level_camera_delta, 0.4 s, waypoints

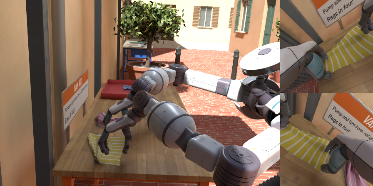R -91 553 1343, 0 100 0, -100 0 -3, 55, tips 21 20 153, 30 96 155, 6 96 154. L -79 550 1110, -1 100 -1, 100 1 2, 56, tips 21 -20 153, 30 -96 155, 6 -96 155. Base. Camera 1459, 1 26 97, 100 -4 0

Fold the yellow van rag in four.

R499534493500503500501t500500500i500500500m500500500 L476534494500513499501t500500500i500500500m500500500 B500500500
